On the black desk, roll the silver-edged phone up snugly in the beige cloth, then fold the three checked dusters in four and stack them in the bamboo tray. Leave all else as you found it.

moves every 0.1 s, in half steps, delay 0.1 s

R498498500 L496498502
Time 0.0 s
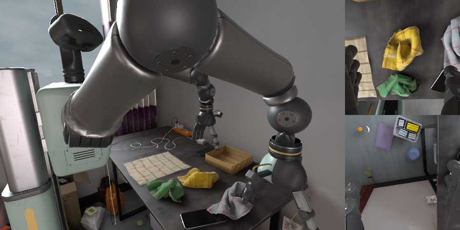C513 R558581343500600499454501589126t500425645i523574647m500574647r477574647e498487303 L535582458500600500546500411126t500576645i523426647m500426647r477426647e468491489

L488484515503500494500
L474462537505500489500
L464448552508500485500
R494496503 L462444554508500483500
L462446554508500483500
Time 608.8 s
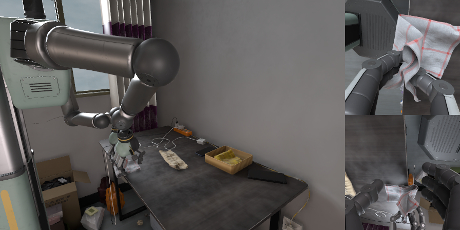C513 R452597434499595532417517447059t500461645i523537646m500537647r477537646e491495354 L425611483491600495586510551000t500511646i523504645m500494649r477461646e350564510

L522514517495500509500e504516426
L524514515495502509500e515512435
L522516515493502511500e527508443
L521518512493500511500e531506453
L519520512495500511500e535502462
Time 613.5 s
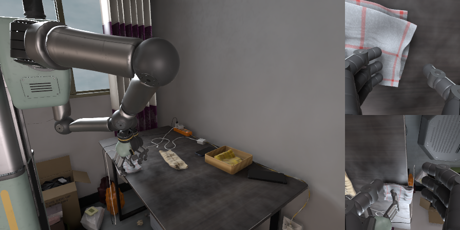C513 R452597434499595532417517447059t500461645i523537646m500537647r477537646e491495354 L447621492510599507584488553061t500541645i523461646m500461647r477461646e351567495

L511498505502500496500
L509496505
L509496505
L509494507
L507492507
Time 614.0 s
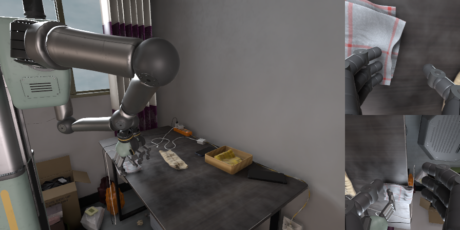C513 R452597434499595532417517447059t500461645i523537646m500537647r477537646e491495354 L450620494512599508583486553061t500541645i523461646m500461647r477461646e353567496

L506486505
L504480504
L502472504
L500470504
L498470504
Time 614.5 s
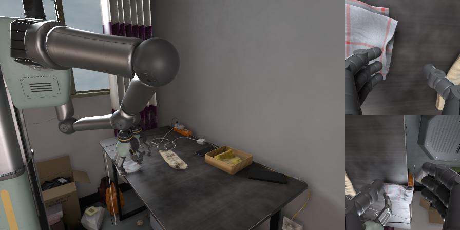C513 R452597434499595532417517447059t500461645i523537646m500537647r477537646e491495354 L452615495512599508584486553061t500541645i523461646m500461647r477461646e355567495

L496472504
L496482502
hold
hold
hold
R498498502500498498500t500496500i500504500m500504500r500504500 L498492504500500496500t500503500i500497500m500496500r500496500
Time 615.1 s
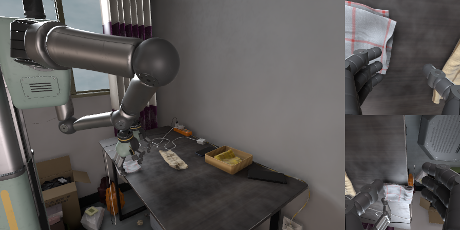C513 R452597434499595532417517447059t500461645i523537646m500537647r477537646e491495354 L451611495512599508583486553061t500541645i523461646m500461647r477461646e355567495

R496498504t500493500i500507500m500507500r500507500 L497484510501498494500t500504500i500496500
R493500505500500498500t500490500i500510500m500510500r500510500 L492476513503498492500r500496500
R491500507500500498500t500488500i500511500m500511500r500511500 L490472517503498490500i500498500m500498500
R489500511500500496500i500509500m500509500r500509500 L487466525504496486500
R487500513 L485462528504496484500
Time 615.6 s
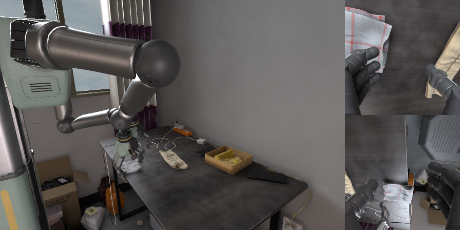C513 R451597435501595532418519446082t500449645i523549646m500550647r477550647e492496357 L450604499520597511581477555069t500544645i523457646m500458647r477457646e350566498

R491500509500498498500 L490476519503498490500
Le493500487
Le501502472
L498500500e504504468
Le507504471
